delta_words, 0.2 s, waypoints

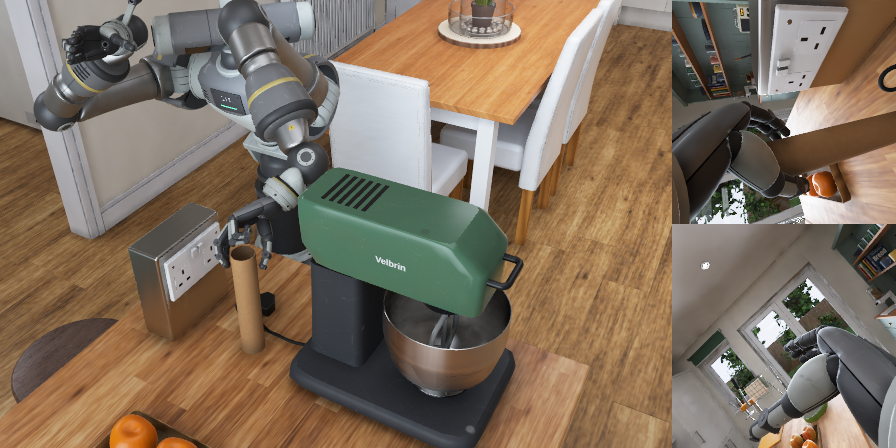R -413 440 1175, 50 -6 -86, -84 -27 -47, 81, tips 13 -10 103, 18 89 104, 3 90 105, -11 90 102, -24 88 86. L -168 735 939, -8 67 -74, 99 0 -11, 51, tips 13 -8 105, 20 -71 105, 5 -71 106, -8 -34 52, -18 -34 46. Camera 929, -1 57 82, 100 2 0

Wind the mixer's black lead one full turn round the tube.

R right 0 L away 1 open 2t500501500i500499500m500499500r500500503l500500502
